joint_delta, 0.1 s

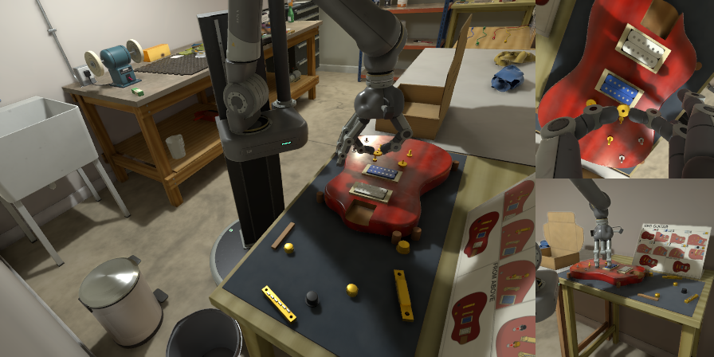R joints -52 5 -11 122 -18 57 138, 399 274 962, 10 1 -100, -36 -93 -5, 14, tips 0 -21 159, 30 95 176, 0 15 160, -30 94 176. Torso joints 674. Base. Camera 995 -121 1386, -81 13 -58, 24 96 -11

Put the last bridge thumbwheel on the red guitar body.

R485523519488510547511486t500505498i500501500m500494497r500500500 B500500500
